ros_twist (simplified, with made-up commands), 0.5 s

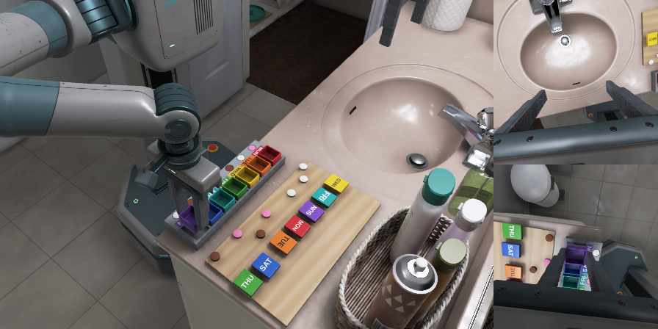R 499 -327 73, 0 0 -100, -100 -10 0, 43. L 550 282 243, 0 0 -100, 0 -100 0, 128. Camera 899 -579 726, -47 48 -74, 71 70 0

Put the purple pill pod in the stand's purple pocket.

right_twist: {linear: {x: 0.001, y: 0.002, z: -0.043}, angular: {x: 0.00, y: 0.00, z: 0.00}}
right_gripper: {position: 0.037}
left_twist: {linear: {x: 0.000, y: 0.000, z: 0.000}, angular: {x: 0.00, y: 0.00, z: 0.00}}
left_gripper: {position: 0.128}
